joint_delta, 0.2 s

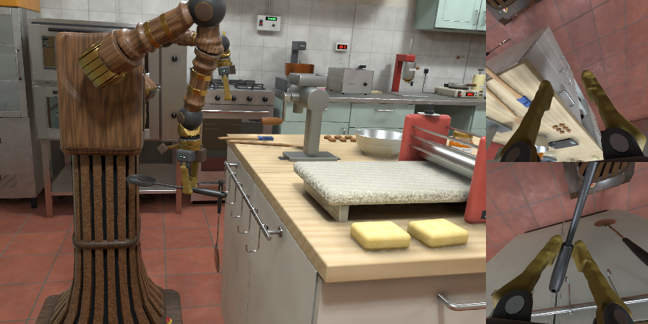R joints 127 22 2 140 40 22 -25, 274 -270 790, 2 1 -100, 50 86 1, 17. L joints 122 57 63 110 99 76 -141, 470 288 996, 17 -3 -98, 18 98 0, 46. Torso joints 365. Camera 176 -1443 1199, 20 94 -27, 98 -20 5

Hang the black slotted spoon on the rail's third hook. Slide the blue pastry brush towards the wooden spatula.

R501499499500501498500483 L501500499498499503498500
